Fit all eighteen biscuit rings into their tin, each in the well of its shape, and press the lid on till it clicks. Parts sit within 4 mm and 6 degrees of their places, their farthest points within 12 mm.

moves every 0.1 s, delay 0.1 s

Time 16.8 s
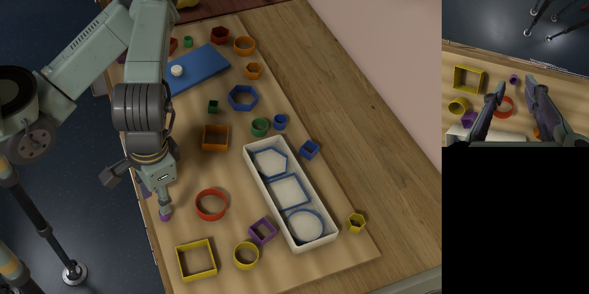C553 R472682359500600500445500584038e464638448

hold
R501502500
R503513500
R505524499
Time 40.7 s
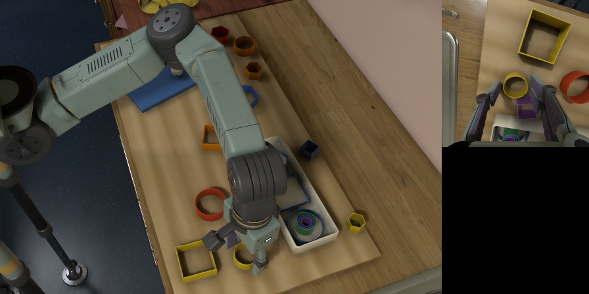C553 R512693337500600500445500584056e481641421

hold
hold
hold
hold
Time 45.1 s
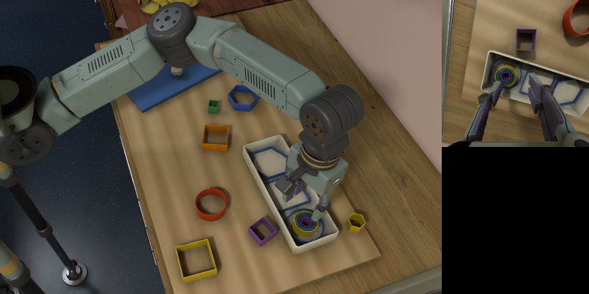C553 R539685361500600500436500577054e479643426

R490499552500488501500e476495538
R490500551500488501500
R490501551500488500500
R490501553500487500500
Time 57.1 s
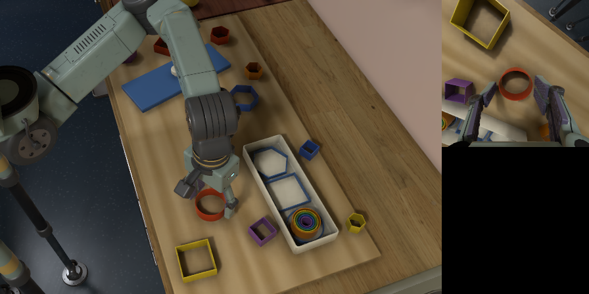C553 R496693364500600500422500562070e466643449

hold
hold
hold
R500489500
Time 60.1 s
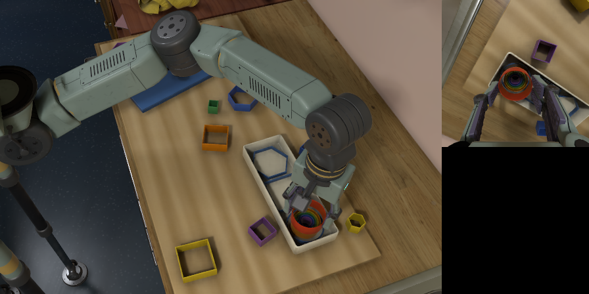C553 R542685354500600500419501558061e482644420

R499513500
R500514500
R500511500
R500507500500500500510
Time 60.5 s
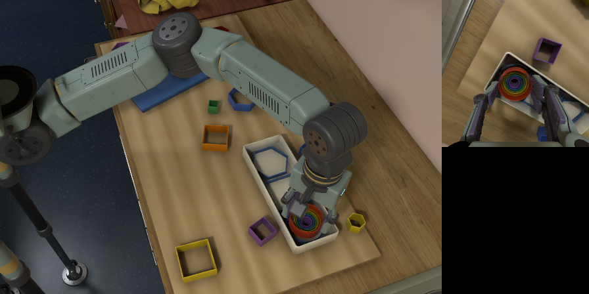C553 R541691354500600500419500558061e483647421

R500503500500500500503
hold
hold
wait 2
R500491500
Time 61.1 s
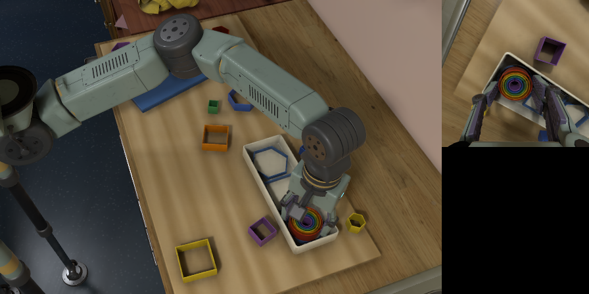C553 R541692354500600500419500558064e483647421

R499483502
R495482508500497500500
R490486517500494500474
R483491530500492500500
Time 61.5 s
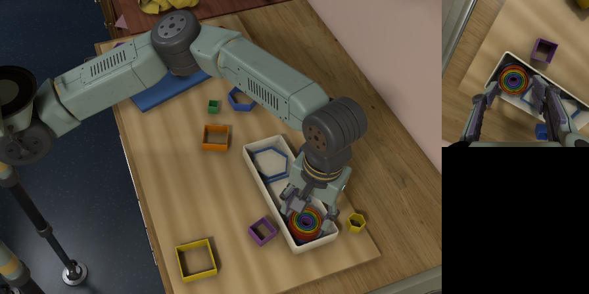C553 R540686356500600500417501556064e481643424

R475494542500492501500
R472497547500492501500
R472499547500492501500
R472500546500492501500
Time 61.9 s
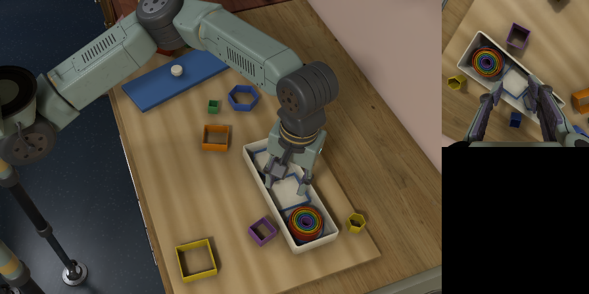C553 R529684374501600500411501545039e469642443

R472500546500492501500
R471501548500492501500
R472501548501492501500
R472500547501492501500
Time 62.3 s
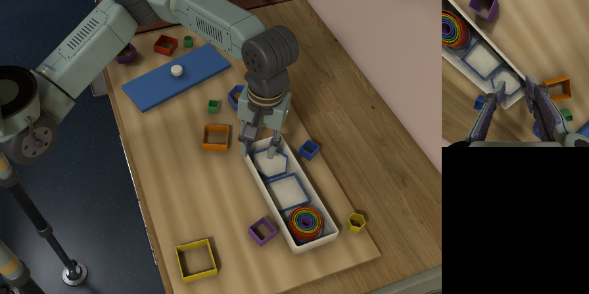C553 R518684392500600499407501536038e458642457

R472500547500492501500
R472500547500491501500e455502527
R473500545500492501500
R475501541500492500500
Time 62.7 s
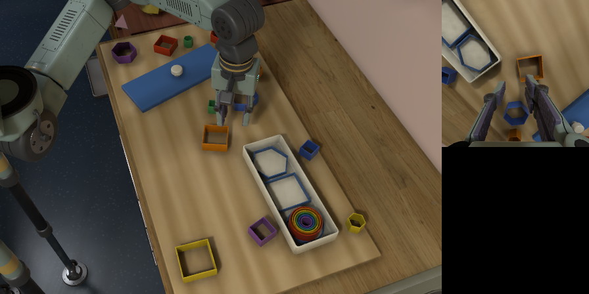C553 R505684415500600500402500522038e434643472

R479503535500492500500
R487505523501494501500
R494506511501496501500
R498506504
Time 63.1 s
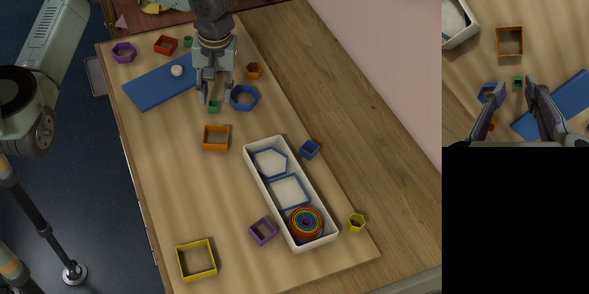C553 R497685427501600500401501513038e424646476

R499504501
R500502500
hold
hold
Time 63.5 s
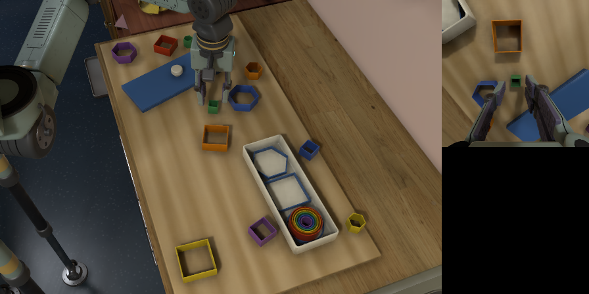C553 R497687428500600500401500511038e423646477

hold
R499505501
R499510501500501500500
R499513501
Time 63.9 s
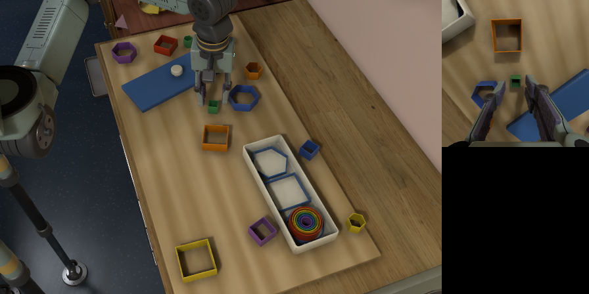C553 R497688428500600500401500511038e423647477

R500512500500500500494
R500510500
R500505500
R500502500
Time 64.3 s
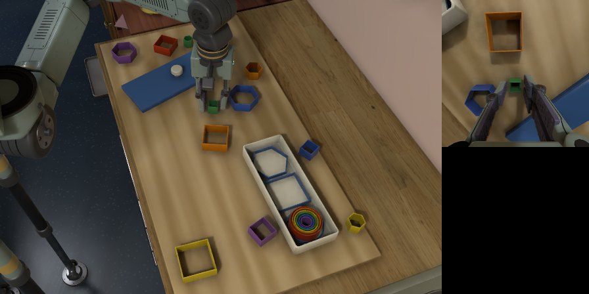C553 R497693428500600500401500512032e423649478

hold
R500500500500500500486
hold
hold
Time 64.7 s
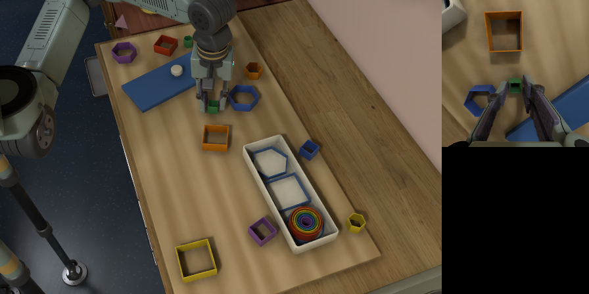C553 R497693428500600500401500512026e423649478

hold
hold
hold
R500489500
R501478499500501500500
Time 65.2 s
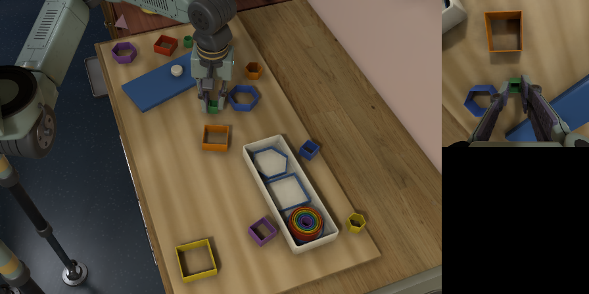C553 R496693428500600500401500512022e423649478

R504473494500506500500
R508475488500512500500
R515483477500515500500
R522491467500517500500
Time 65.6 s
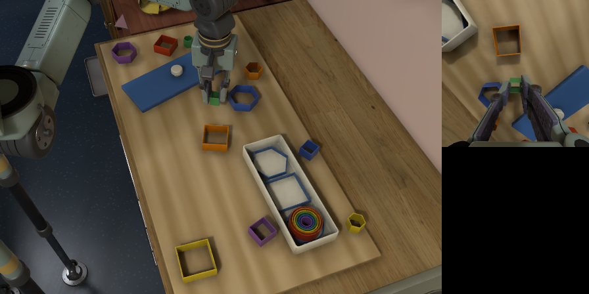C553 R498683426500600500402500521022e426645476

R524498463500517500500
R525500463500518500500
R525501463500518499500
R524501463500517499500
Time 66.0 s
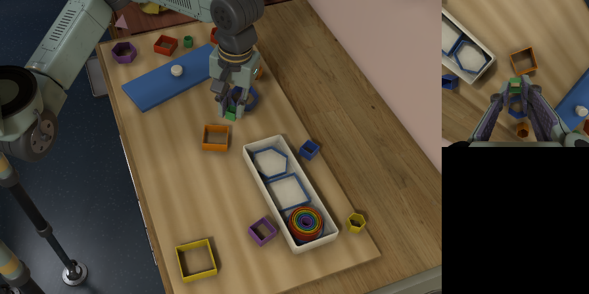C553 R508680411499600500411499546022e443644468

R524501462499518499500
R524500463500518500500
R524501463500517500500
R524501463500517499500
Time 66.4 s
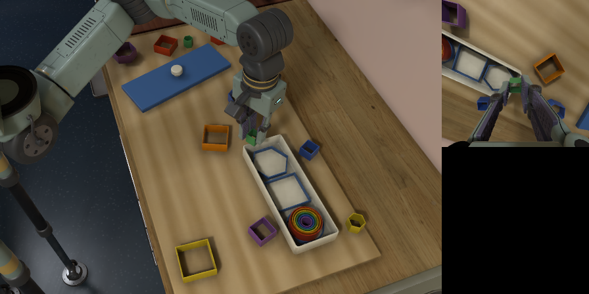C553 R519681394499600500426499568022e459644457

R524501464499517499500
R523500465499518499500
R520503470500518499500
R515505477500517499500
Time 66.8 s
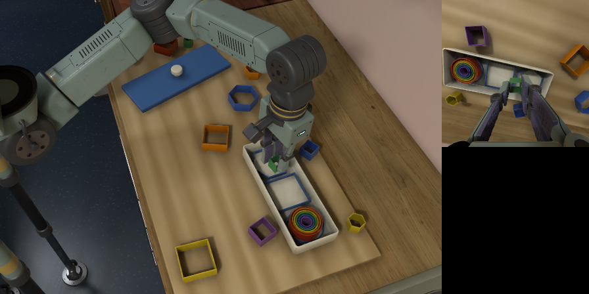C553 R529681378499600500447500585022e472645443

R509505487500511499500
R504505495500506500500
R501504498
R501503500
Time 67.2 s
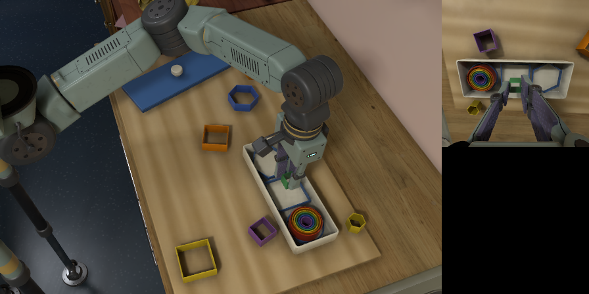C553 R534683372500600500463500593022e476647436

R500502500
R500502500
hold
hold
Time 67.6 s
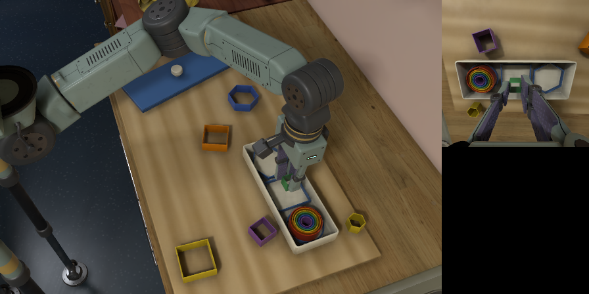C553 R534684371500600500464500593022e477647436

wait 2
R499502501
R499504501
R500506501
R500509501500501500500
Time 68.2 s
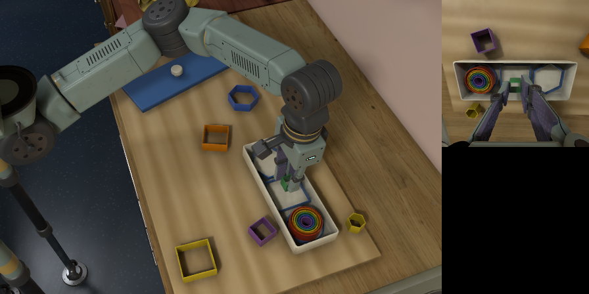C553 R534685372500600500464500593022e476648437

R500513500
R500514500
R500511500
R500507500500500500510
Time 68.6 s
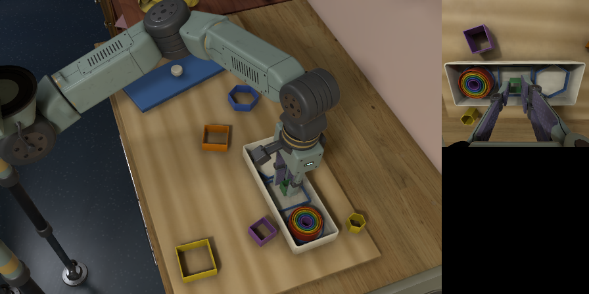C553 R534690372500600500464500593022e477650438

R500503500500500500503
R500501500
hold
hold
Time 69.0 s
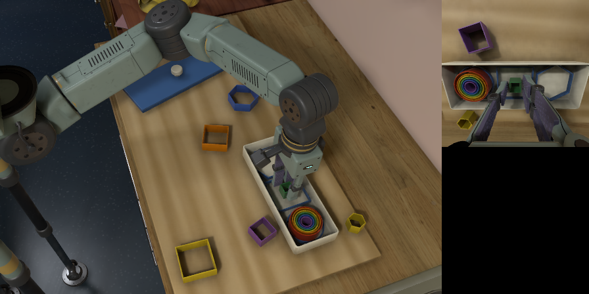C553 R534692372500600500464500593026e477651438

hold
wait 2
R500491500
R500482501500499500500
R503481505500494500500
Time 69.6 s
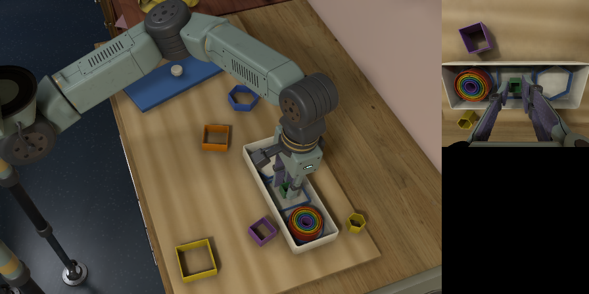C553 R534690372500600500464500593025e476649438

R508487512500489500521
R514492523500487500500
R518495532500486500500
R520497536500485499500
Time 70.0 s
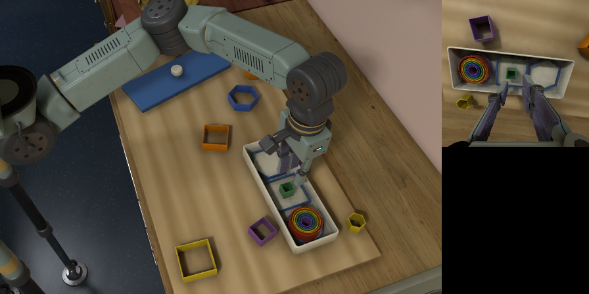C553 R537684377500600500452500588031e475647438

R520500535500486499500
R518502531500486500500
R515503525500486500500
R510504517501489500500
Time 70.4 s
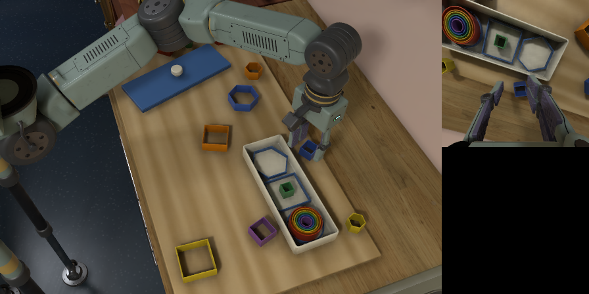C553 R546684392500600500434500575046e474647441

R505506510501493500500
R502506503
R501504500
R500502499
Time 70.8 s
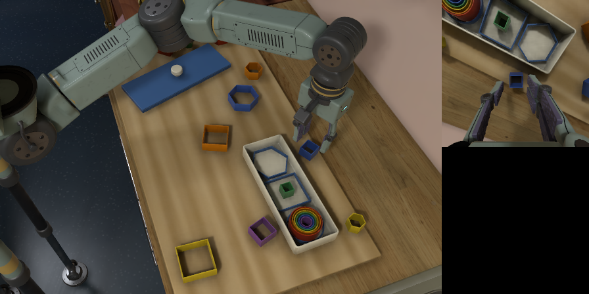C553 R549687397500600500426500567046e474648442

hold
hold
hold
R499505501
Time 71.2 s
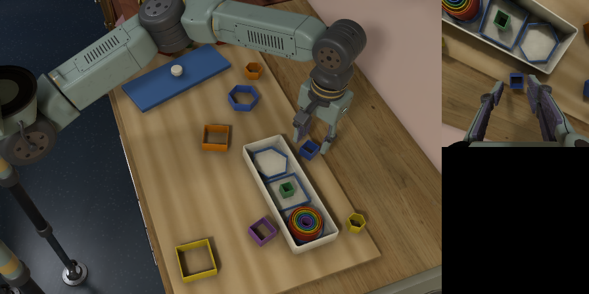C553 R549687397500600500426500567046e474649442

R498509501
R498512501
R499513500500500500494
R500510500
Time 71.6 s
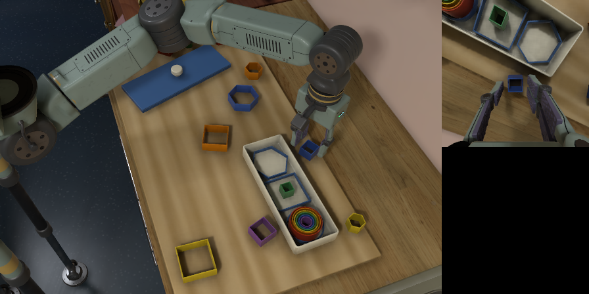C553 R548691397500600500426500567046e473650443

R500505501
hold
R500500500
R500500500500500500486
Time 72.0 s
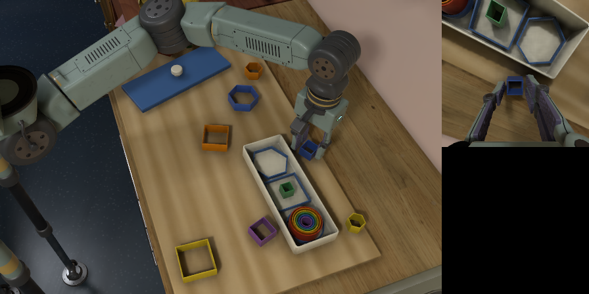C553 R548693398500600500426500567040e473651444

hold
R500500500
hold
hold
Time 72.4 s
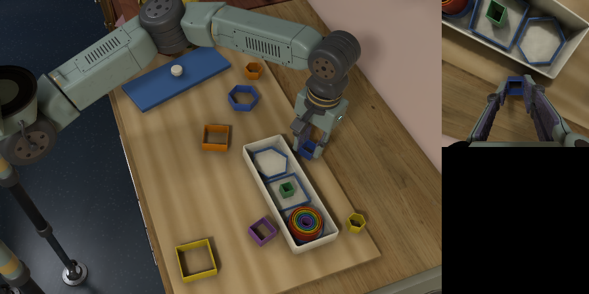C553 R548693397500600500426500567030e473651444

hold
R500489500
R500479499
R497473494500505500500
R493475486500510500500
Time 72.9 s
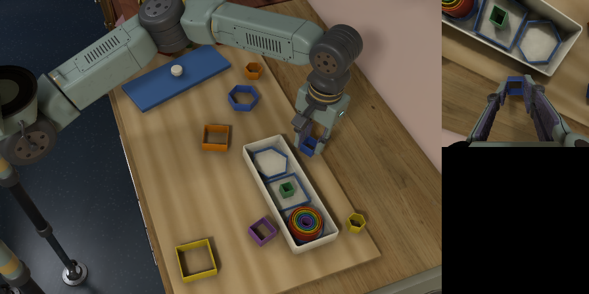C553 R548687397500600500426500568030e473648442

R487482475500513500500
R481492466500514500500
R478498461500515500500
R479500461500516500500
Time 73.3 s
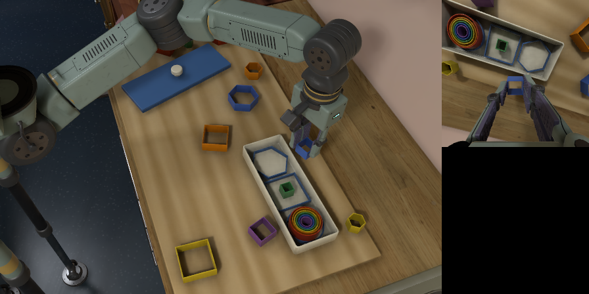C553 R543681387500600500439500579030e474645440

R483503468499515500500
R487505476499514501500
R492506485499511501500
R496505493500506500500
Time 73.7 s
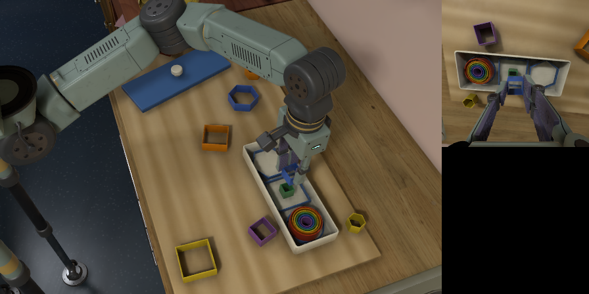C553 R535682373500600500459500591030e476646437

R499504498500502500500
R500503500
R500503500
R500503500
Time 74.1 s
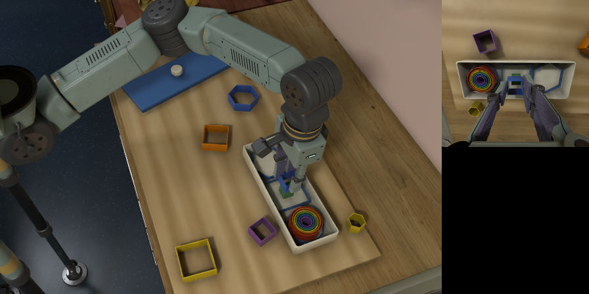C553 R534684371500600500464500593030e476647437

hold
hold
hold
R500501501
R500503502
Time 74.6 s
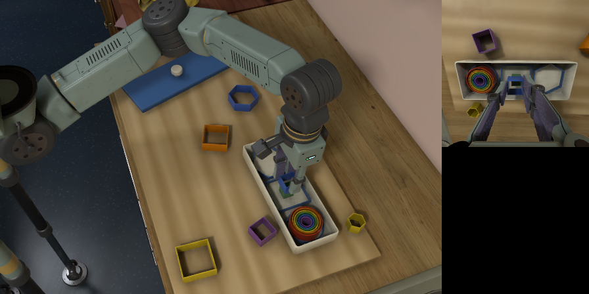C553 R534684371500600500464500593030e476647437

R499506502
R499509500
R500512499
R501514500
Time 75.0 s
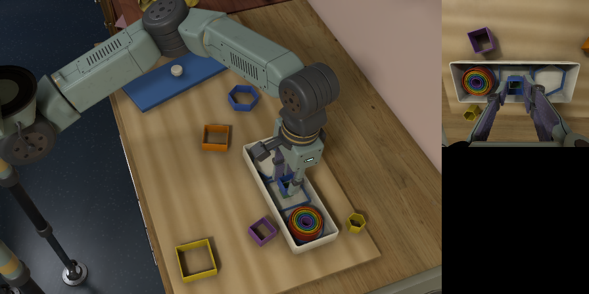C553 R534687372500600500464500593030e476649438

R500512500
R500508500500500500510
R500503500500500500503
hold
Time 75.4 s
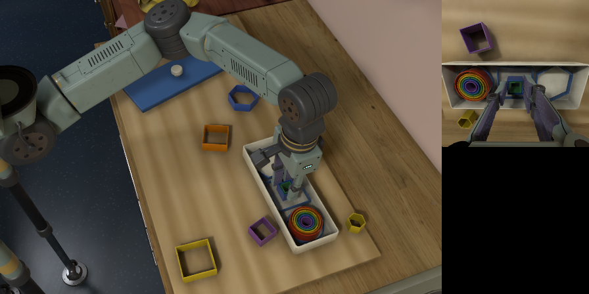C553 R534692372500600500464500593034e476651439

hold
hold
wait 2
R500491500
R499483499
